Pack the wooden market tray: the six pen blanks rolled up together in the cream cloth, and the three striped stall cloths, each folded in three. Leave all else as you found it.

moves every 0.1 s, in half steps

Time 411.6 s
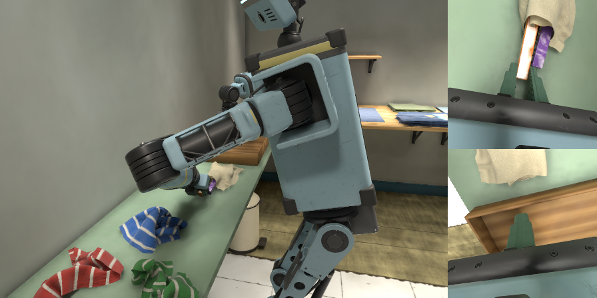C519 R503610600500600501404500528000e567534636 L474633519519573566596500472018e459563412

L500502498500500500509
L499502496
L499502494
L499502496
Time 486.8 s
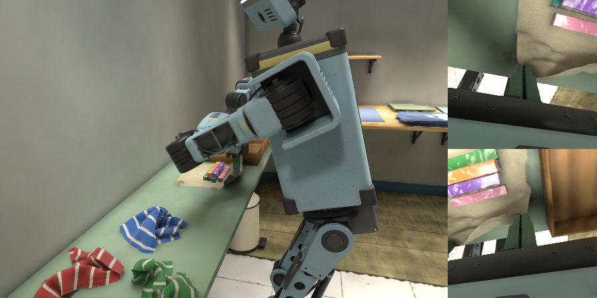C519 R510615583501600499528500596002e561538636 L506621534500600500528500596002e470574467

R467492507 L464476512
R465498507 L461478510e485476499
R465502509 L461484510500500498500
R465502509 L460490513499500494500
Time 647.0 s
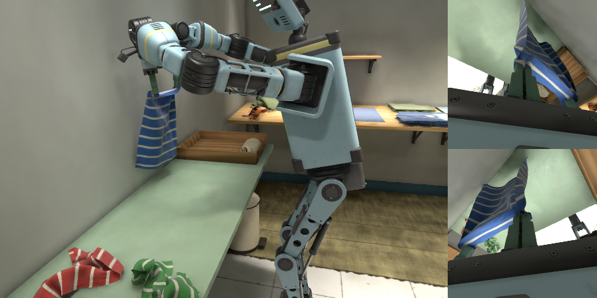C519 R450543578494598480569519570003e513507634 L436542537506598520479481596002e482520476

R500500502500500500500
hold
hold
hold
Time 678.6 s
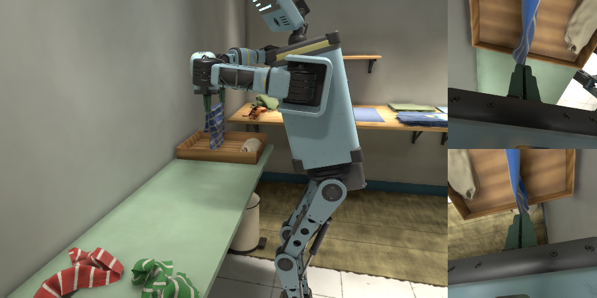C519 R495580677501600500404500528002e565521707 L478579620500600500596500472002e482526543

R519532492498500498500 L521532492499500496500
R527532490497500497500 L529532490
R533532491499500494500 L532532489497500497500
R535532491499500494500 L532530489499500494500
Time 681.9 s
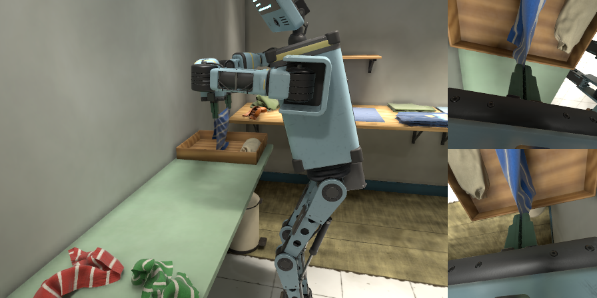C519 R502585675504600499404504528002e569524709 L485584618504600499596496473002e481530541

R454458514501500504500 L454458514
R452460512501500506500 L450458515501500504500
R450460515 L450460515501500506500
R448468515503500503500 L450468515
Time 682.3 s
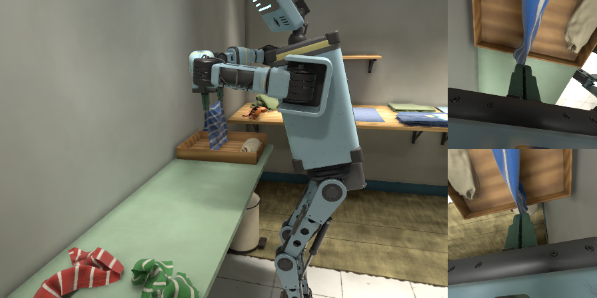C519 R491577678501600499404502528002e563521706 L474575621501600500596499472002e482526544

R448478515e466484483 L448478515
R457492511e470488484 L456492513500500502500
R469500509 L469500509
R485502505 L485502505
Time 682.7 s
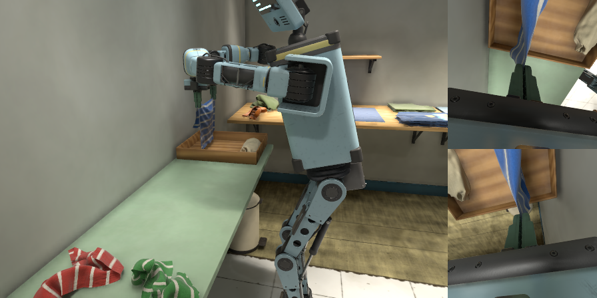C519 R482575681501600500404501528002e556519703 L466573623501600500596499472002e485525549

hold
hold
hold
hold
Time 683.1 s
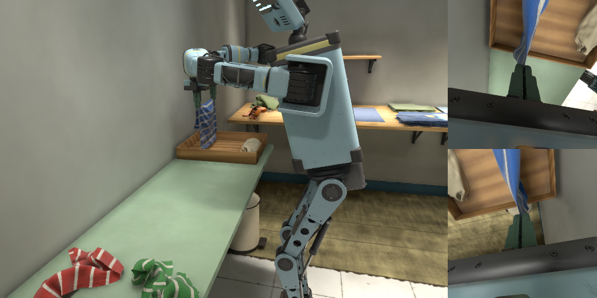C519 R482575681501600500404500528002e556519703 L466573623500600500596500472002e485525549

hold
hold
hold
hold
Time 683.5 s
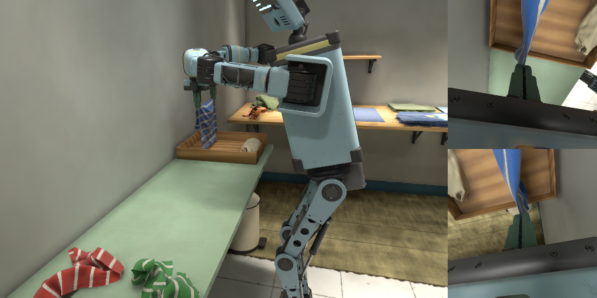C519 R482575681501600500404500528002e556519703 L466573623500600500596500472002e485525549

hold
hold
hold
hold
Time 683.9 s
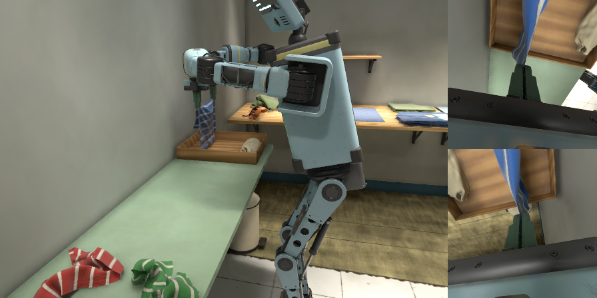C519 R482575681501600500404500528002e556519703 L466573623500600500596500472002e485525549

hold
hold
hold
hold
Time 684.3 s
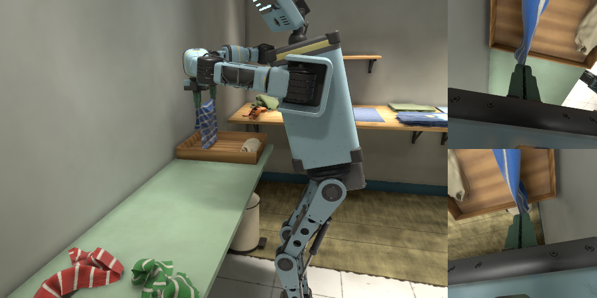C519 R482575681501600500404500528002e556519703 L466573623500600500596500472002e485525549

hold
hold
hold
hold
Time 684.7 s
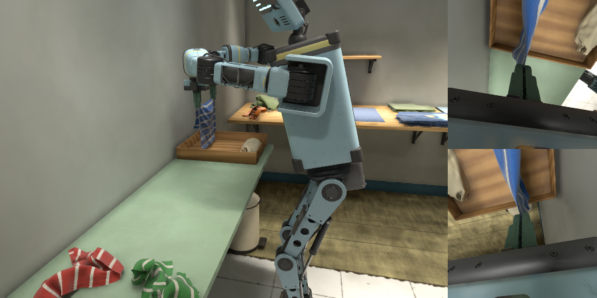C519 R482575681501600500404500528002e556519703 L466573623500600500596500472002e485525549

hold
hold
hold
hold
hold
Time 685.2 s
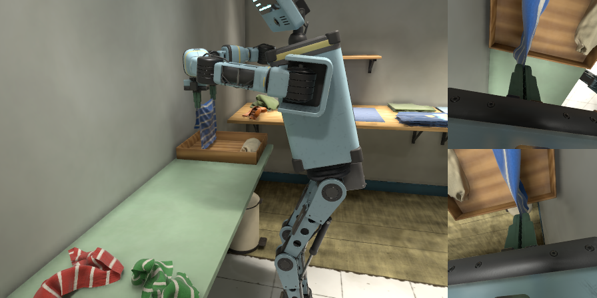C519 R482575681501600500404500528002e556519703 L466573623500600500596500472002e485525549

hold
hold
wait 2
R502508500 L504508499
R505518497 L505520497
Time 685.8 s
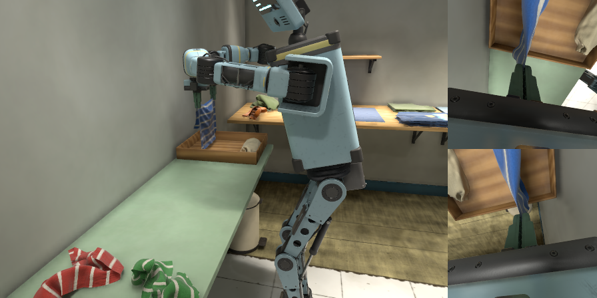C519 R483576681501600500404500528002e556519703 L466574623500600500596500472002e485525549

R509528496 L509528496
R513532495 L513530495
R523526493 L523524491e490504484
R533514491 L532514489
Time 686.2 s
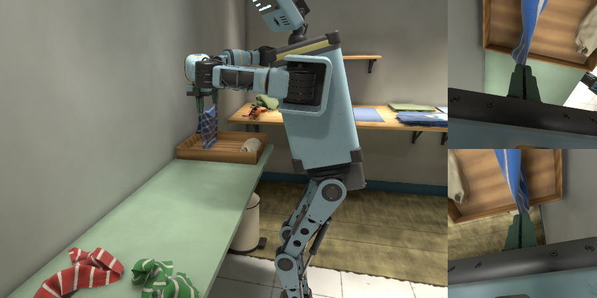C519 R486582679501600501404501528002e558522704 L469580622500600500596500472002e483528546

R537506490 L536506488
R539506490 L539508490
R538510488498500498500 L539510490500500498500
R539512490e522500508 L538510488499500496500
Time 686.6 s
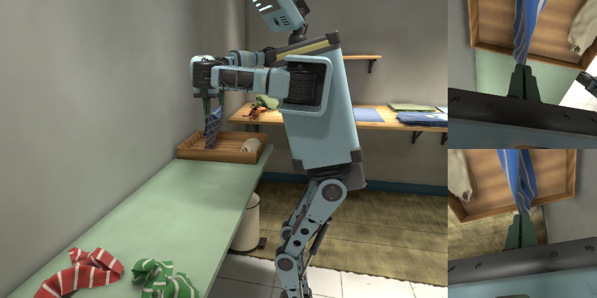C519 R494584677500600500404500528002e564524707 L478582620500600500596500473002e482528543

R539512490499500496500 L538512488
R538510488499500496500 L538512488499500496500
R539512490499500496500 L537514490499500496500
R535516491499500496500 L535516491499500496500e497504495
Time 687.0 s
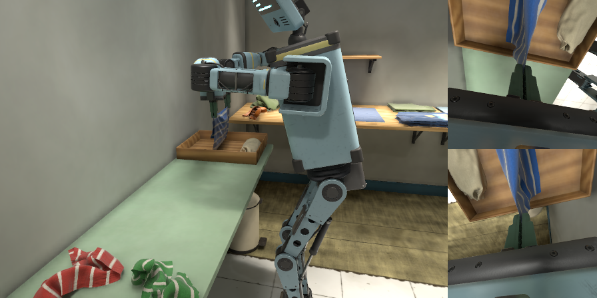C519 R503586674503600499404503528002e570524709 L486585617503600500596497473002e480530540

R533522491499500496500 L533522491499500496500e497506497
R529526492499500496500 L529526492499500494500
R527530492499500496500 L529530490
R527532492497500495500 L527530490497500497500
